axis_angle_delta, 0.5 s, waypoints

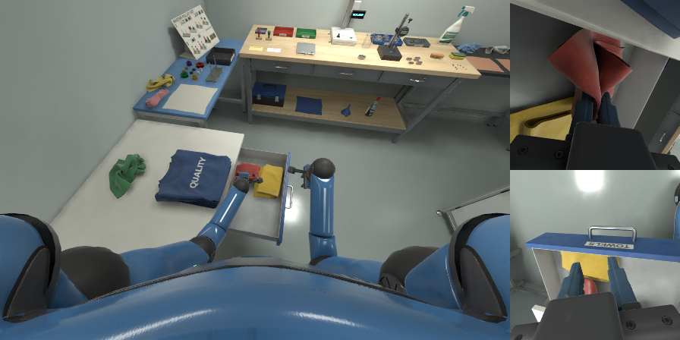R 482 -230 940, 31 -1 -95, -95 5 -31, 34. L 606 55 769, 68 -4 -73, 73 -5 68, 12. Base. Head 0 57. Camera 100 0 1632, 54 0 -84, 0 -100 0

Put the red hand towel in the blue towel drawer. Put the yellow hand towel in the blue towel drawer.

left position: -4.3 1.8 -2.7; rotation: -0.23 -0.39 0.89 1.3; gripper: 0.7
base: 0.0 0.0 0.0
head: 0.2 0.0
